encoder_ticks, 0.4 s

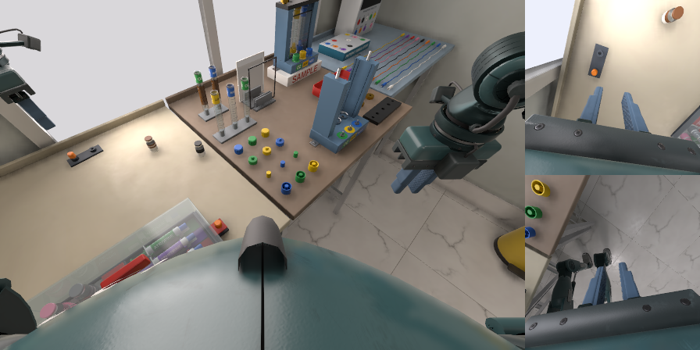R joints 84 71 -75 132 -85 98 61, 328 -264 996, 0 0 -100, 2 -100 0, 22. L joints 115 62 -120 67 105 -88 -35, 500 500 1010, -1 -1 -100, -60 -80 2, 32. Torso joints 393. Base. Head 0 52. Camera 104 0 1313, 62 0 -79, 0 -100 0
3000,2857,1196,3555,1078,3162,2737,22,3354,2748,682,2807,3238,1048,1646,32,393,0,0,2048,2048,2639

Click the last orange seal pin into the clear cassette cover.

3000,2858,1197,3555,1079,3163,2736,22,3200,2694,688,2636,3273,1149,1751,32,392,0,0,2048,2048,2638
